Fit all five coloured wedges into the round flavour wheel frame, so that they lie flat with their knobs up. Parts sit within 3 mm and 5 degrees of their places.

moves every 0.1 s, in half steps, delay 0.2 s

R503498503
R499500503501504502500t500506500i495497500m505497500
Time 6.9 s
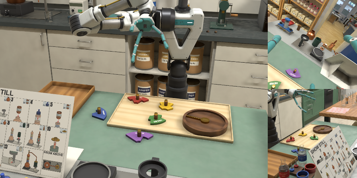C526 R510598554493538408400500507175t500404700i583548700m417548700e431594636

R492506506504512505500t500512500i490494500m510494500
R479518507509526507500t500512500i490494500m510494500
R465530510517540510500t500511500i491495500m509495500e532478441
R455538510522550510500t500511500i490495500m510495500e537458439
R453540511523552512500t500511500i491495500m509495500e536426452
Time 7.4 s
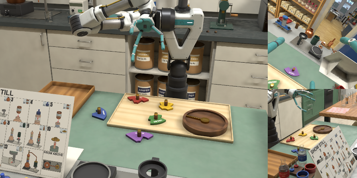C526 R507600555486541410401498515153t500417700i572541700m428541700e434593630

R451542512524552510500t500511500i491494500m509495500e529398475
R446546512525554509500t500511500i491494500m509494500
R440550512526558506500t500511500i490495500m509494500e533374497
R436556512528560504500t500511500i490495500m510494500e534388499
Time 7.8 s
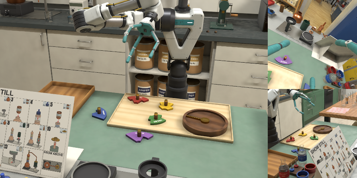C526 R496609557458551425410488543121t500434700i559533700m441534700e440580623

R431560512528560499500t500511500i490495500m510495500e530416500
R431564512527560497500t500511500i490494500m510495500e523444497
R430570510527558493500t500512500i490494500m510494500e521468493
R434574508525556492500t500512500i490494500m510494500e513478495
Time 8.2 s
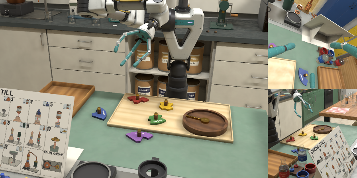C526 R486618560439559446425481564096t500447700i547528700m452528700e446564622

R434576508523552488500t500512500i490494500m510494500e510486498
R436580507521550487500t500512500i490494500m511494500e502496499
R438584507518548486500t500512500i489494500m511494500e494518496
R442588507515544485500t500506500i489494500m511494500e487538495
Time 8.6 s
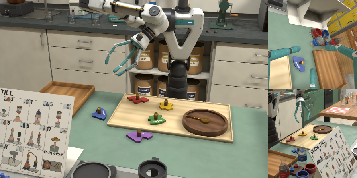C526 R475630563430567475446474580065t500463700i534520700m465520700e448561620

R445594508513540486500t500506500i495497500m505497500e482550494
R449600508510536487500i495497500m505497500
R456602508508532488500t500509498i491494497m509495497
R466606506505526491500t500501500i498498500m502499500
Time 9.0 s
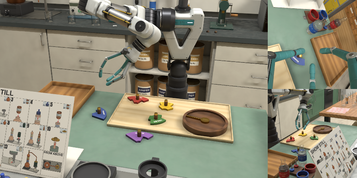C526 R464647566433575500466470589040t500474700i523514700m477514700e446567619

R474602506503518492500t500499500
R486586504502510495500
R493564503501506497500i501501500
R499538503
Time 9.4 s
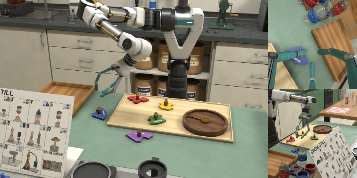C526 R460662567437577510475468592035t500476699i520511700m479512700e445576617

R501518502
hold
hold
hold
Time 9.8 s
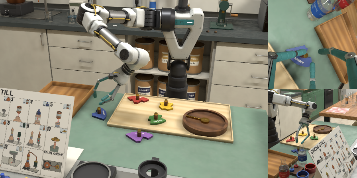C526 R459669567438578511477468592036t500476699i521512699m479512700e445578616

hold
hold
R503496503
R504494505
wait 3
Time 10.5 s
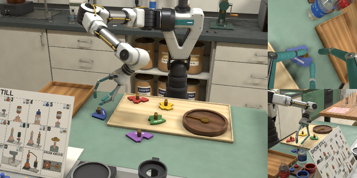C526 R459669567438578511477468592036t500476699i521512699m479512700e445578617

hold
R501506502
R499516503
R495530504
R493542503499500498500e496518500
R494550502e498518496
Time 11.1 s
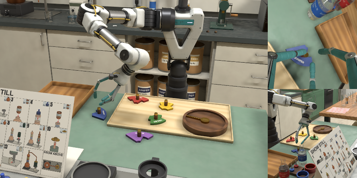C526 R459670568438578511477468592036t500476699i521512699m479512700e445579616

R497554503
R501546502
R501536502
R501522502
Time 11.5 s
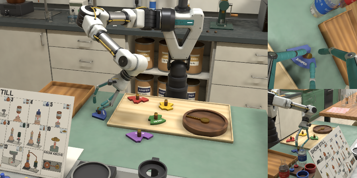C526 R458678568439578511476468592036t500476699i521512699m479512700e445582615

hold
hold
hold
hold
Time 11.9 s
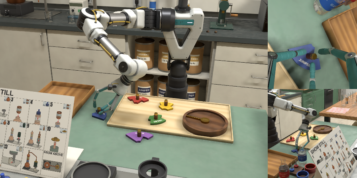C526 R458682568439578511476469592036t500476699i521512699m479512700e446583614

Rt500505500i496498500m505497500
hold
Rt500505500i496498500m505497500
Rt500505500i496498500m505497500
Rt500505500i496498500m505497500
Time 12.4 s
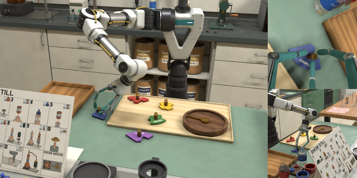C526 R458682568439578511476469592025t500481699i517510699m484510700e446583614

Rt500505500i496497500m505497500
Rt500505500i496497500m501499500
Rt500502499i496498498m505497498
Rt500502499i495498498m506496498
hold
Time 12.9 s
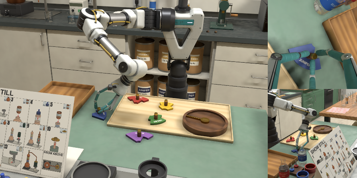C526 R458682568439578511476469592017t500486700i514508700m487508700e446583614

R503494501t500503499m505497498
R503486501
R503472501
R502456504
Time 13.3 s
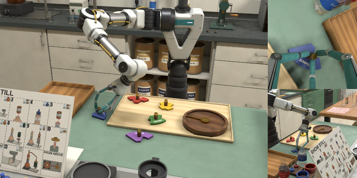C526 R458682568439578511476469592017t500486699i514508699m488507700e445583615

R502442504
R502434504
R503434501
R503442501
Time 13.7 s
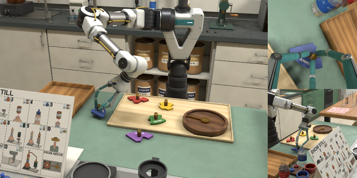C526 R458674568439578511476469592016t500486699i513508699m488507700e444580617

R503456501
hold
hold
Ri498498499m504496498
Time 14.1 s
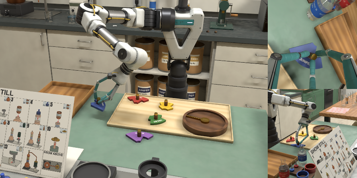C526 R458668568439578511476469592016t500486699i513508699m488507700e444577619

hold
hold
R509486501500494500500
R517476499500486500500
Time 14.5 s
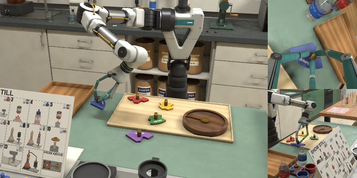C526 R458667568439578511476469592016t500486699i513507699m488507699e444577618

R538466497499470498500
R559462497500452496500e502472510
R578464493502438495500
R585468490502430495500
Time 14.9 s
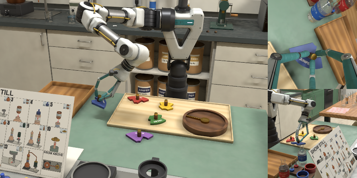C526 R461664567438579505468469589016t500486699i513507699m488507699e444575619

R589474489504426494500
R589480489503424492500
R589482489506424493500
R589486489506424493500e492486516
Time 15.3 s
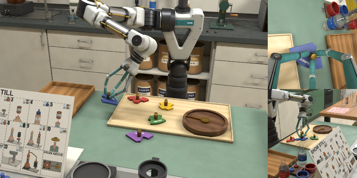C526 R476659563444581481433469567016t500486699i513507699m488507699e444571620

R588486487507424495500
R588488487507424495500i498500500m503496499
R588488487507422495500
R587490485507422495500
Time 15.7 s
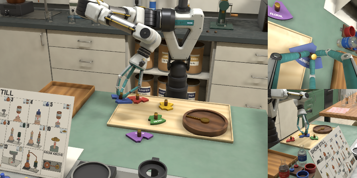C526 R490657559458583464411470533016t500486699i513507699m488506699e444568621

R586490483507422497500
R586492483507424497500e490502513
R585494481508424499500
R587494481508424499500
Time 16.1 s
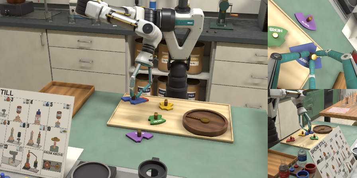C526 R505657556478586454405471492016t500486699i513508699m488506700e443569623

R587494481506422500500i499498499
R587496479506422500500
R587496479507422501500e504508490
R586496477507422501500
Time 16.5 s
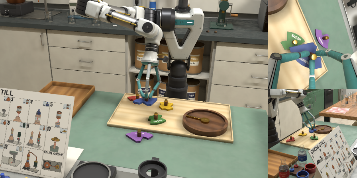C526 R518656553495588452414472458016t500486699i513507699m488506700e444569622

R588496476506422504500
R588498476506422504500
R590500477506422504500m504498499
R589502475504424505500
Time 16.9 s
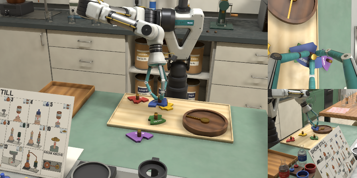C526 R532656549512590458439473425016t500486699i513507699m488506700e447570617

R589502475504424505500
R591504475502422506500e545524446
R591506475502422506500
R592508476502422506500
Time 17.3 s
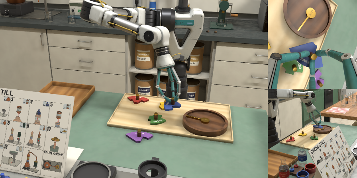C526 R547657546525592469475475406016t500486699i513507699m488506700e453573609

R592512476500422506500
R588520476500426506500
R572540480500440504500
R552560489499458503500
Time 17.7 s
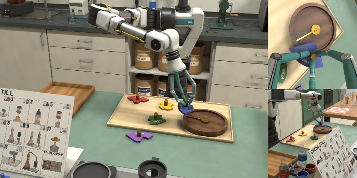C526 R563660542532593484521477405016t500486699i513507699m488506700e464578599

R530566494498476501500
R514556498e513532486
R506534500
hold
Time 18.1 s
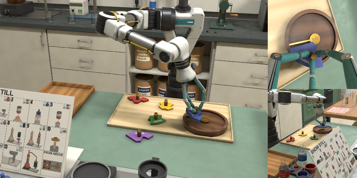C526 R569669541534594490539477411016t500486699i513507699m488506700e470585594

hold
hold
hold
hold
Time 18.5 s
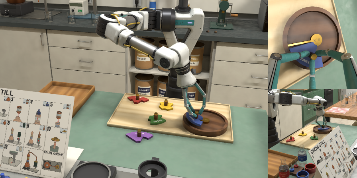C526 R569671541534594490539476411016t500486699i513507699m488506700e470586593

R501500502
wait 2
R501502497498494510500
R504504494495490519500
R506506493495490519500
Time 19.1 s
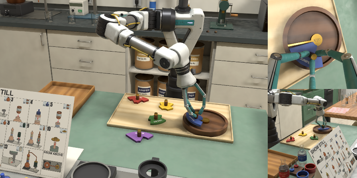C526 R569672541534594490539476411016t500486699i513507699m488506700e471586593

R507508497
R504506500500498504500
R505506502501500497500
R501508502504500490500
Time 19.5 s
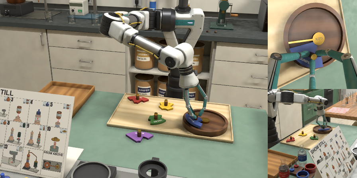C526 R569673540526596490545479413016t500486699i513507699m488506700e475584591

R497510499506500484500
R490514498509500479500
R488514498510500478500t500504499i498500500m504496498
R492510501506506484500
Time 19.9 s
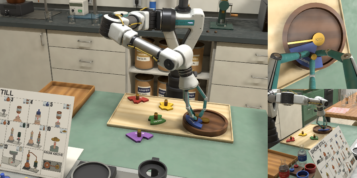C526 R569675539531595492544478413016t500486699i513507699m488506700e472588592

R495506504502510490500
hold
hold
hold
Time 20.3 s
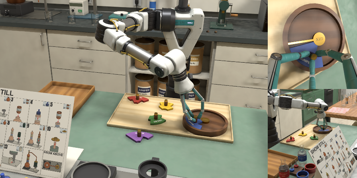C526 R568676539539592494540478411015t500486699i513508699m488506700e468592594

hold
Rt500502499m503497499
Rt500501500i499499500m501499500
Rt500499500i501500500m499500500
Rt500498500i501501500m499500500
Rt500497500i502501500m498501500
Rt500497500i502501500m498501500
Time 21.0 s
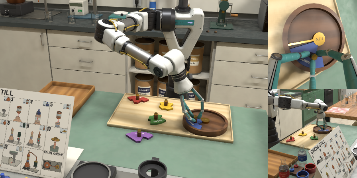C526 R568677540539592494538477410018t500486699i515509700m487508700e468592594

Rt500495501i505502500m494503500
Rt500493501i506503500m493504500
Rt500494500i504502499
hold
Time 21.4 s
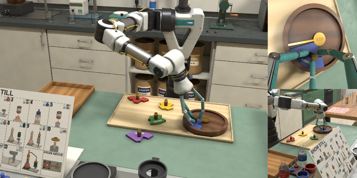C526 R568677540539592494538477410030t500480700i520511700m482511700e468592594

hold
Rt500499500
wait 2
R501484502
R499468503500502500500
R493444499499506498500
